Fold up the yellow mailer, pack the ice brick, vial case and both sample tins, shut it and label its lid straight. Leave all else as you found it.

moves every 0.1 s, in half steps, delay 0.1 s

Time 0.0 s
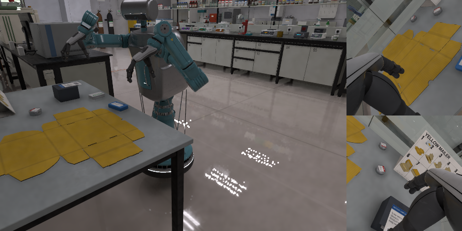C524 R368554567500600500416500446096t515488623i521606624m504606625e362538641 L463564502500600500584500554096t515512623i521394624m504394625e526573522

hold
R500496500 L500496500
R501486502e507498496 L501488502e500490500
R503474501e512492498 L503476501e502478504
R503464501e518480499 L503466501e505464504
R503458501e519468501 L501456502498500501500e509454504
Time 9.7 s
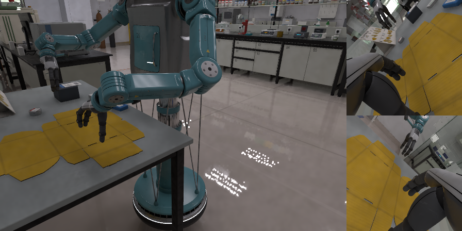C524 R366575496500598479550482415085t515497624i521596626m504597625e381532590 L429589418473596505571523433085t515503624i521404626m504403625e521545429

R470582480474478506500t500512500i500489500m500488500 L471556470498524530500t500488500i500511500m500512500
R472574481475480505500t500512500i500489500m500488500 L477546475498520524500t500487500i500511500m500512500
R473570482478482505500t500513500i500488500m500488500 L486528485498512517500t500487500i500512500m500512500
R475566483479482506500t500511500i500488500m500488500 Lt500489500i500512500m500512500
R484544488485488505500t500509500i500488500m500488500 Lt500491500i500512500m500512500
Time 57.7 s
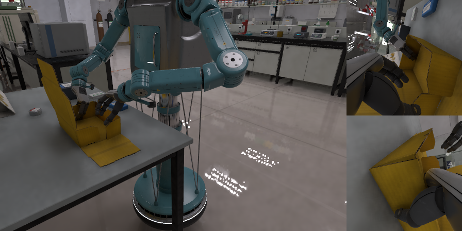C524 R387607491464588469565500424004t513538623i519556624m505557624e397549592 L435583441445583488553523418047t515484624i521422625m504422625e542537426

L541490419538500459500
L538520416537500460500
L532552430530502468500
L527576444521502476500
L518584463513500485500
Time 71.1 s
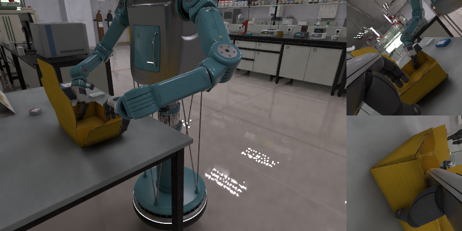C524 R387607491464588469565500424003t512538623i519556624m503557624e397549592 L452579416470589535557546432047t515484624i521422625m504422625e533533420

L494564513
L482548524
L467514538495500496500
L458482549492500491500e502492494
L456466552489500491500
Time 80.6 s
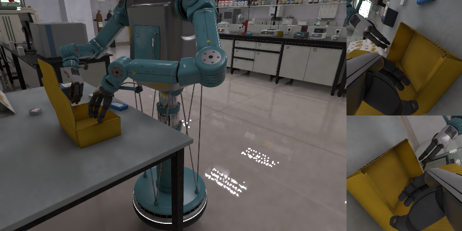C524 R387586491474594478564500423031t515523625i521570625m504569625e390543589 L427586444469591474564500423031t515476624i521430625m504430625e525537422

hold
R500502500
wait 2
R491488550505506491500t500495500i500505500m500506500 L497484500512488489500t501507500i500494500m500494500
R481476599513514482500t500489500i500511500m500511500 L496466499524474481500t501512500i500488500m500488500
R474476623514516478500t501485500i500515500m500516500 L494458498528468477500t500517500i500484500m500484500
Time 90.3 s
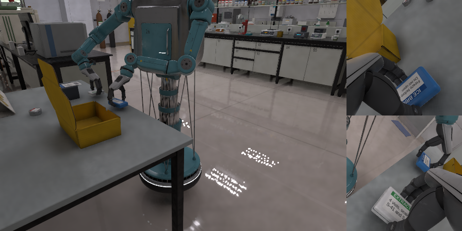C524 R385601574500600500572500430047t515512624i521573625m504573625e373530655 L426601529500600500565500576051t515486624i521421625m504420625e516559539

R553424449499530498500 L555446471500560500500e576474421
R560432442499532498500 L562456467500566500500
R560436444500530500500 L564456467500566500500
R555442448500528500500 L566456466502566499500
R547450455499526498500 L565458465502566499500
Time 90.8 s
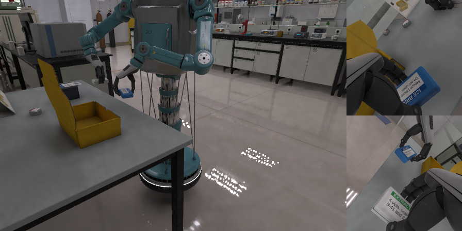C524 R398581561499600500552500415047t515512624i521573625m504573625e372530651 L440586522500600499595500532051t515486624i521421625m504420625e534551519

R528470473499516498500 L565458465502566499500
L562460467502562499500
L539472479501538502500
R500502500 L513488490501514502500
hold
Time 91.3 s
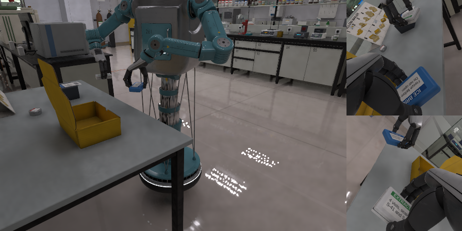C524 R404574555500600500541500409047t515512624i521573625m504573625e373534645 L455577515500600500598500480051t515486624i521421625m504420625e550536506

R500500500
L500500500 B501500500
B508501500
B520501500
B534502500
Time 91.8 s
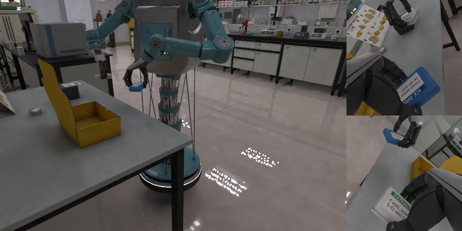C524 R404574554500600499541499409047t515512624i521573625m504573625e373534643 L455576514500600500598500479051t515486624i521421625m504420625e549535505

B546503501
B555503501
B559503501
B559503501
B556503501
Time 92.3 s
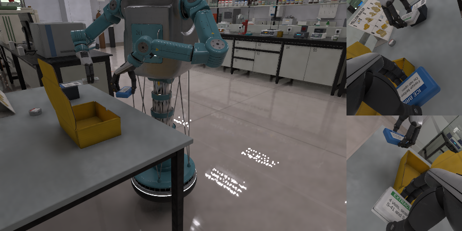C524 R392574531500600500542500409047t515512624i521573625m504573625e360534621 L443577491500600500598500480051t515486624i521421625m504420625e538535483

B549503500
B538502500
B525502500
B511501500
hold
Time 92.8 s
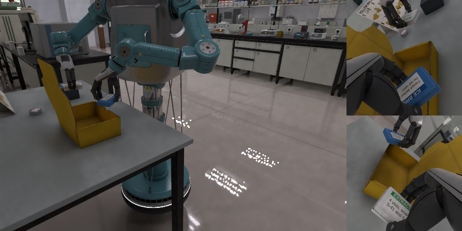C524 R380574509500600500542500409047t515512624i521573625m504573625e349534599 L431577469500600500598500480051t515486624i521421625m504420625e526535462

hold
hold
hold
hold
hold
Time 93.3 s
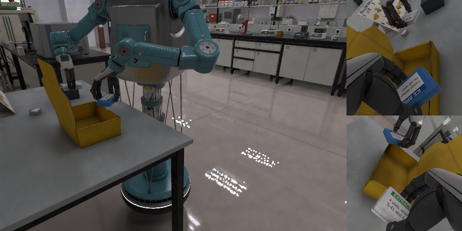C524 R380574509500600500542500409047t515512624i521573625m504573625e349534599 L432577469500600500598500480051t515486624i521421625m504420625e526535462

L476506484500526500500
L452512468500552500500
L440516459500562500500
Rt500522497 L442524463500562500500
L451544469498558501500
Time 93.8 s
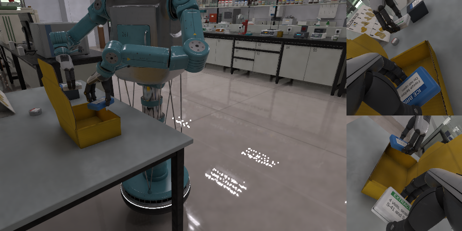C524 R380574509500600500542500409047t515512624i521573625m504573625e349534599 L424579464500600501588500452051t515486624i521421625m504420625e514534458

L459570476498550501500
L476590484497532499500
L493596493497514499500
L502588499498504501500
L502568499
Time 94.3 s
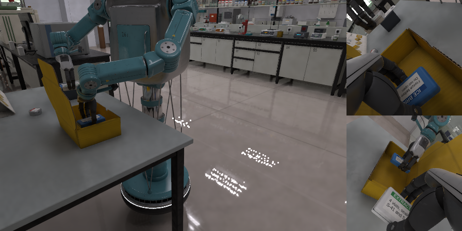C524 R380574509500600500542500409047t514512624i521573625m504574625e349534599 L415598458500600501564500423051t515486624i521421625m504420625e492535463

L501536497
hold
L502502499
L502502499499500498500
Lt501484498i500510499m500505499
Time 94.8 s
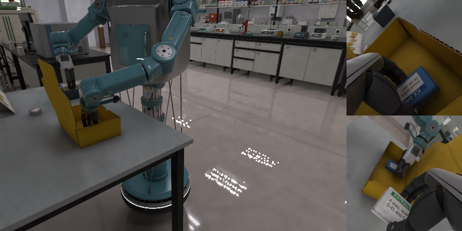C524 R380574509500600500542500409047t514512624i521573625m504574625e349534599 L415607458500600500564500423051t515486624i521421625m504420625e488538466

Lt500495500i500503500m500502500
Lt500501500i500499500m500499500
Lt500501500i500499500m500499500
Lt500502500i500498500m500498500
Lt500502500i500498500m500498500
Lt500505500i500495500m500494500
Lt500509500i500491500m500491500
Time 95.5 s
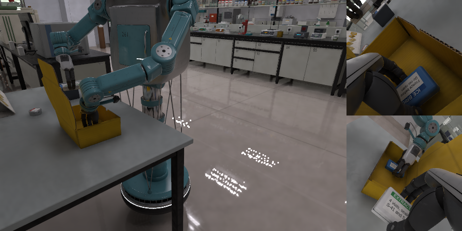C524 R380574509500600500542500409047t514512624i521573625m504574625e349534599 L415607458500600500564500423056t515489625i521418625m504418626e488538466

Rt502522497 L500500500t500507500
Li500496500
L500498500
L500486500
L500468500
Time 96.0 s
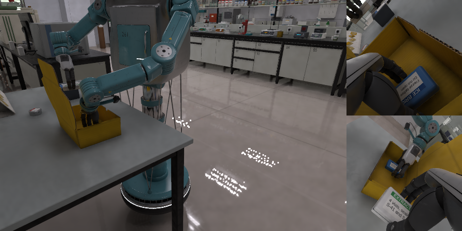C524 R380574509500600500542500409047t515512624i521573625m504573625e349534599 L415607458500600500564500423073t515497625i521409626m504409626e488538466

L500432500
R505502492500498500500 L502402499500498500500
R528508454500490500500 L517396485500494500500e543466462
R553518411500482500500 L536410466501490502500e553466463
R568524388500478500500 L558434446503484501500
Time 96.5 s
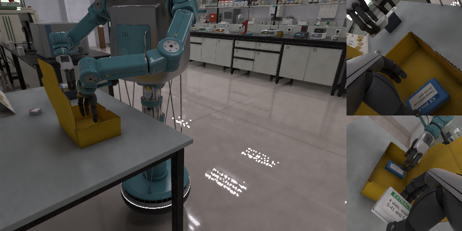C524 R382575506500600500544499410047t515512624i521573625m504573625e350537594 L416588457500600499566499424073t515497625i521409626m504409626e496533460

R568530388501476502500 L576456433502480499500
R562548399500478500500 L583470428502480499500
R552568417498480501500 L580476428500482500500
R531590451498488501500 L574482434500484500500
R510604482498494501500 L563488445500486500500
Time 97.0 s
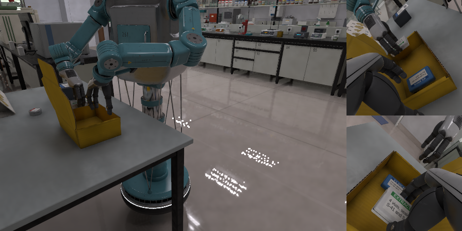C524 R399586479500600501562500421047t515512624i521573625m504573625e362547564 L435576440500600500577500436073t515497625i521409626m504409626e514527455

R500596500 L537494468502490499500
R498574504 L513498487
R499542503 L501500497
hold
hold
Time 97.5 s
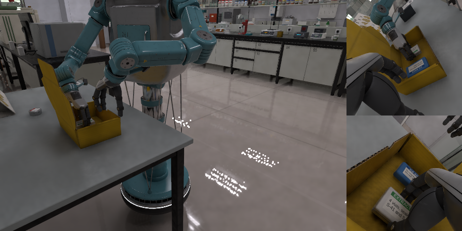C524 R400607476500600500564500423047t515512624i521573625m504573625e368552563 L444574432500600500581500442073t515497625i521409626m504409626e520526454

hold
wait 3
L501500502
hold
hold
hold
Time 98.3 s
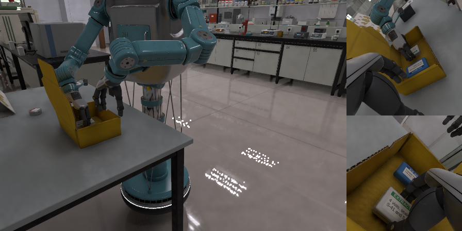C524 R400607476500600500564500423048t515511624i521574626m504574626e368552563 L444574433500600500581500442073t515497625i521409626m504409626e520526454

Rt501511499i500493499m500496499
Rt500499500i500499500m500499500
Ri500501500m500501500
Rt500499500i500502500m500502500
R498502501t500499500i500502500m500503500
Rt500498500i500503500m500503500
Rt500493500i500512500m500511500
Rt500490500i500515500m500514500
Rt500494500i500511500
